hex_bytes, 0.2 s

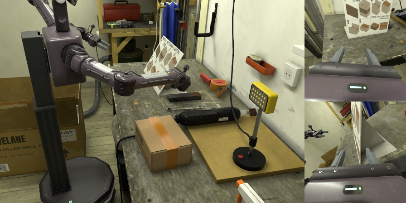R 109 622 1428, -27 24 93, 87 47 13, 64. L -318 572 1845, 89 45 -11, -12 0 -99, 66. Base. Camera 765, 1 48 88, 100 -1 0

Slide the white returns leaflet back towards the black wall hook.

7596917025BE81C7945D080480F7F780080080066E800800800
